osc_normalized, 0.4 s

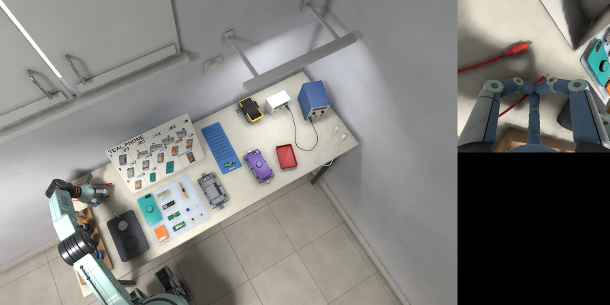R 566 -134 24, -22 -48 -85, -97 0 26, 4, tips 0 -7 133, 9 6 130, -10 7 132. Base. Camera -134 -368 1596, 29 -24 -92, -62 -79 1

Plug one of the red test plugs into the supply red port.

[0.003, -0.001, 0.056, 0.000, 0.000, 0.000, 1.00, 0.000, -0.008, 0.002, 0.006, -0.001, 0.006, 0.000, 0.000, 0.000, 0.000, 0.000, 0.000]
